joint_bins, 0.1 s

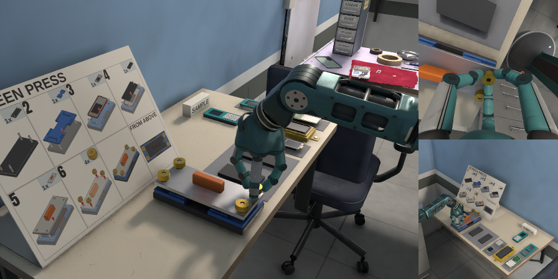R joints -20 10 86 -11 -58 -162, 487 126 906, 0 0 -100, -100 -7 0, 21, tips 0 -19 152, 17 10 152, -16 9 152. Torso joints 839. Base. Camera 81 675 1392, 61 -62 -49, -70 -71 3

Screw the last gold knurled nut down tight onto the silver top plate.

121 132 123 101 116 171 12 128 128 128 129 128 128 128 128 128 128 128 128 128
